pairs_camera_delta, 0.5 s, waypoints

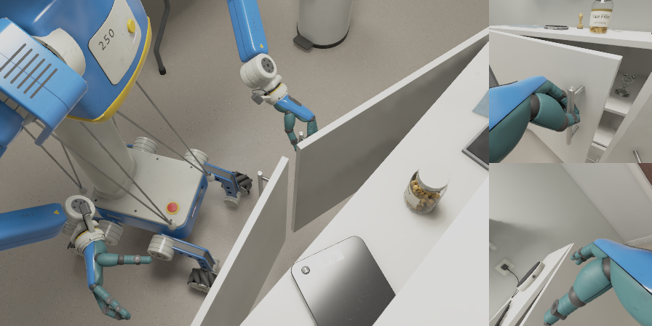R -228 256 1068, 95 28 -15, -32 86 -40, 96, tips 15 -12 123, 21 106 124, 4 106 125. L 143 -43 1341, 2 94 34, -100 0 6, 0, tips 15 -44 123, 21 -53 123, 4 -61 125. Base. Camera 1927, -6 -46 -88

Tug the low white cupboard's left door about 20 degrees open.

R: position x=+0 y=+0 z=+0 | L: position x=-24 y=-43 z=+23 rotation rx=+0.0 ry=+2.4 rz=+4.8 thumb thumb_x=+2 thumb_y=-25 thumb_z=-12 index index_x=+0 index_y=+10 index_z=-4 middle middle_x=+1 middle_y=+11 middle_z=-4 | base forward=+0 left=+0 turn_left=+0.0
